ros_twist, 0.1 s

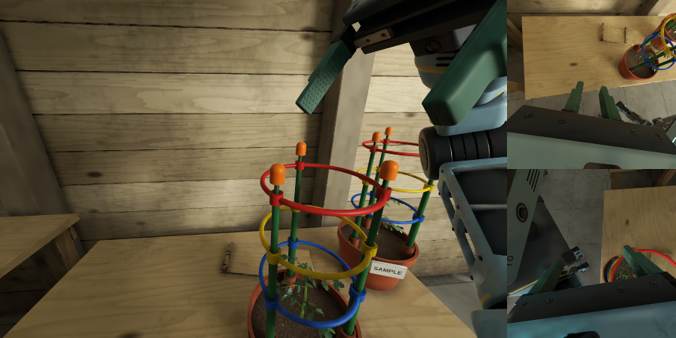R 269 -221 1312, 21 55 -81, 94 -35 0, 110. L 466 110 1195, 34 -46 -82, -80 -59 0, 30. Base. Head -40 19. Camera 200 -60 1308, 72 -61 -33, -64 -77 0

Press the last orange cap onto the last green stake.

finished: true
